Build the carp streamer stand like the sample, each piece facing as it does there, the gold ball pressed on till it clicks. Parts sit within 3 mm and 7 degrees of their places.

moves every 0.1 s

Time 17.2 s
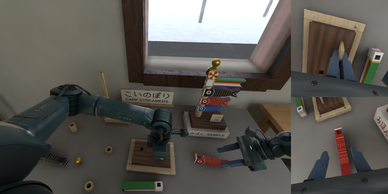C539 R575632318428568514520500598048e623556246 L514635319500600501490501401005e441569329

hold
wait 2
L500500500500500500516
hold
hold
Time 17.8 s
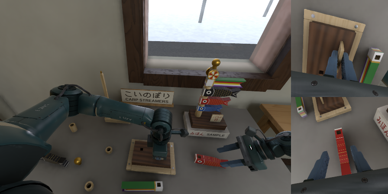C538 R575632318428568514520500598048e623556246 L515635319500600501490501401015e441569329

hold
hold
L500494500
L500485500
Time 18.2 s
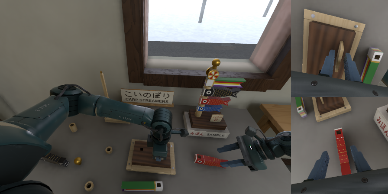C538 R575632318428568514520500598048e623556246 L515634319500600501490501401021e441568329

L496474501500500499500
L489468504500500497517
L474477512499500493500
L459492519498500489500
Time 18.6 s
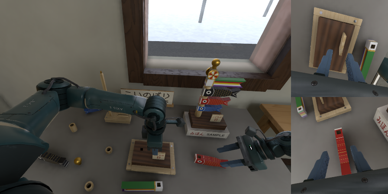C538 R575632318428568514520500598048e623556246 L509623321505600500490501401035e431562329

L450500522499500487500
L449502522499500487500
L449502522499500487500
L449502522499500487500
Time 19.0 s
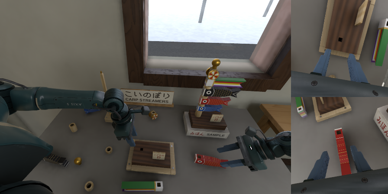C538 R575632318428568514520500598048e623556246 L487624331525597498490500400038e401555314

L449502523499500488500
L449502523499500488500
L451502525499500487500
L453501529499500486500
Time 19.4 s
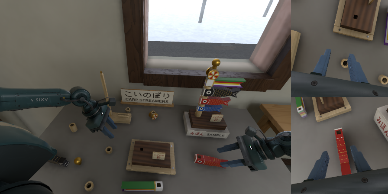C538 R575632318428568514520500598048e623556246 L465625341544590496491500400038e387546299

L459501536499500486500
L467501543499500486500
L476500549499501486500
L483500552499501486500
